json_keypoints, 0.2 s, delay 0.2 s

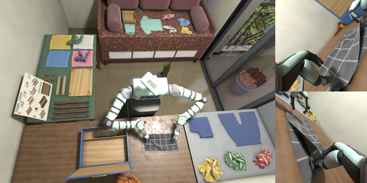R 477 -42 30, 22 13 -97, 84 48 26, 0, tips 12 35 104, 22 39 105, 2 39 106. L 490 230 54, 37 -17 -91, -84 36 -41, 40, tips 12 -13 104, 18 -66 105, 3 -66 105. Base. Camera 720 -302 1580, -44 13 -89, 10 99 9
{"right": {"points": [450.5, -57.0, 146.5, 468.9, -46.7, 27.9, 485.8, -37.2, 33.0], "thumb": [12.2, 35.1, 104.4], "index": [21.6, 39.2, 104.6], "middle": [2.0, 38.5, 106.1]}, "left": {"points": [445.8, 250.2, 163.7, 465.0, 241.1, 41.8, 515.6, 219.6, 66.3], "thumb": [12.4, -13.0, 104.0], "index": [17.5, -65.9, 105.5], "middle": [3.3, -65.7, 105.2]}, "base": [0.0, 0.0, 0.000]}

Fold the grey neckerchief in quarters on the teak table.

{"right": {"points": [450.6, -57.2, 146.2, 469.0, -46.9, 27.6, 485.8, -37.3, 32.7], "thumb": [14.2, 51.4, 97.9], "index": [16.2, 30.0, 100.3], "middle": [3.8, 32.1, 102.4]}, "left": {"points": [470.5, 215.8, 197.3, 470.6, 214.9, 73.6, 527.1, 200.9, 88.3], "thumb": [12.4, -13.1, 104.0], "index": [18.1, -66.4, 104.9], "middle": [3.2, -65.7, 104.7]}, "base": [0.1, -0.2, 0.000]}
